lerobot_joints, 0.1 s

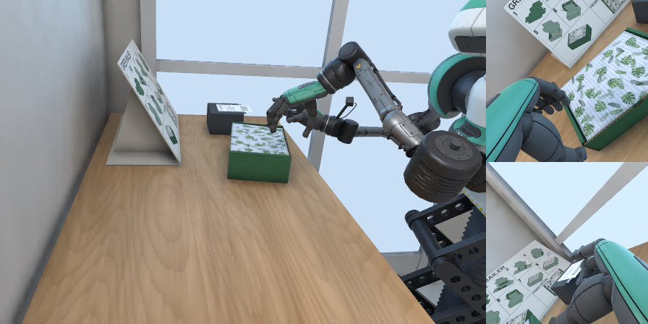R joints 8 47 -18 123 -56 -45 169, 578 -253 104, 90 44 3, 42 -86 28, 72, tips 15 -12 123, 15 106 124, 6 43 74, -10 40 68, -21 39 60. L joints 92 31 -64 107 48 -93 61, 567 39 140, 9 -1 -100, -99 7 -9, 64, tips 15 -7 124, 21 -87 126, 4 -86 126, -13 -87 121, -28 -89 109. Torso joints 179. Base. Camera 635 973 454, 4 -91 -41, -99 -8 8
{"right_j1.pos": 8.4, "right_j2.pos": 47.4, "right_j3.pos": -18.4, "right_j4.pos": 123.4, "right_j5.pos": -55.5, "right_j6.pos": -45.2, "right_j7.pos": 168.7, "right_grip.pos": 75, "right_thumb_x.pos": 14.8, "right_thumb_y.pos": -12.2, "right_thumb_z.pos": 122.9, "right_index_x.pos": 15.0, "right_index_y.pos": 105.8, "right_index_z.pos": 123.6, "right_middle_x.pos": 5.8, "right_middle_y.pos": 43.2, "right_middle_z.pos": 74.3, "right_ring_x.pos": -9.7, "right_ring_y.pos": 40.1, "right_ring_z.pos": 67.5, "right_little_x.pos": -21.3, "right_little_y.pos": 38.8, "right_little_z.pos": 60.2, "left_j1.pos": 91.7, "left_j2.pos": 30.6, "left_j3.pos": -64.5, "left_j4.pos": 106.7, "left_j5.pos": 48.2, "left_j6.pos": -93.3, "left_j7.pos": 60.7, "left_grip.pos": 67, "left_thumb_x.pos": 15.2, "left_thumb_y.pos": -7.2, "left_thumb_z.pos": 124.0, "left_index_x.pos": 20.7, "left_index_y.pos": -86.6, "left_index_z.pos": 125.6, "left_middle_x.pos": 3.8, "left_middle_y.pos": -86.1, "left_middle_z.pos": 125.5, "left_ring_x.pos": -12.5, "left_ring_y.pos": -87.4, "left_ring_z.pos": 121.3, "left_little_x.pos": -27.6, "left_little_y.pos": -89.1, "left_little_z.pos": 108.9, "t1.pos": 178.5, "forward.pos": 0.0, "left.pos": 0.0, "turn_left.pos": 0.0}

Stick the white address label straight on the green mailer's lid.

{"right_j1.pos": 8.5, "right_j2.pos": 48.2, "right_j3.pos": -18.0, "right_j4.pos": 122.4, "right_j5.pos": -56.2, "right_j6.pos": -43.9, "right_j7.pos": 167.5, "right_grip.pos": 62, "right_thumb_x.pos": 14.8, "right_thumb_y.pos": -0.2, "right_thumb_z.pos": 124.9, "right_index_x.pos": 15.0, "right_index_y.pos": 98.3, "right_index_z.pos": 125.6, "right_middle_x.pos": 5.8, "right_middle_y.pos": 43.2, "right_middle_z.pos": 74.0, "right_ring_x.pos": -9.7, "right_ring_y.pos": 39.9, "right_ring_z.pos": 66.5, "right_little_x.pos": -21.4, "right_little_y.pos": 38.8, "right_little_z.pos": 59.5, "left_j1.pos": 91.6, "left_j2.pos": 30.6, "left_j3.pos": -64.5, "left_j4.pos": 106.7, "left_j5.pos": 48.1, "left_j6.pos": -93.2, "left_j7.pos": 60.7, "left_grip.pos": 67, "left_thumb_x.pos": 14.5, "left_thumb_y.pos": -6.8, "left_thumb_z.pos": 124.1, "left_index_x.pos": 20.9, "left_index_y.pos": -87.0, "left_index_z.pos": 125.8, "left_middle_x.pos": 4.1, "left_middle_y.pos": -86.4, "left_middle_z.pos": 125.5, "left_ring_x.pos": -12.5, "left_ring_y.pos": -87.5, "left_ring_z.pos": 121.5, "left_little_x.pos": -28.0, "left_little_y.pos": -89.2, "left_little_z.pos": 109.1, "t1.pos": 178.8, "forward.pos": 0.0, "left.pos": -0.1, "turn_left.pos": 0.0}
